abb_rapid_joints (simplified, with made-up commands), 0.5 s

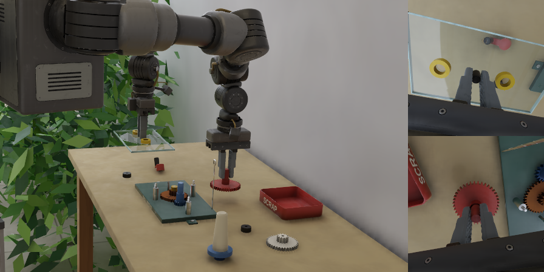R joints 87 -1 -120 69 -61 8 87, 558 -48 82, 0 0 -100, -97 24 0, 15. L joints 95 38 -125 101 -58 -2 -43, 499 313 109, 0 0 -100, -25 -97 0, 13. Torso joints 844. Base. Camera -437 -1348 627, 56 79 -26, 82 -56 5
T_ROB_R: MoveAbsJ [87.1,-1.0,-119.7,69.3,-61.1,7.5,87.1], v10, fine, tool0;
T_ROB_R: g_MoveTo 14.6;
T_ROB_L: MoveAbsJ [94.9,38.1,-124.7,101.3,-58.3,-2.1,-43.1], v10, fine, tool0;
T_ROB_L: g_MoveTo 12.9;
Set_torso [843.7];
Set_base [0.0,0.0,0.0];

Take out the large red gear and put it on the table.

T_ROB_R: MoveAbsJ [84.1,-2.6,-122.9,65.3,-57.6,7.5,85.8], v80, fine, tool0;
T_ROB_R: g_MoveTo 0.1;
T_ROB_L: MoveAbsJ [95.0,38.2,-124.7,101.4,-58.4,-2.0,-43.1], v10, fine, tool0;
T_ROB_L: g_MoveTo 0.1;
Set_base [-0.1,0.0,0.0];
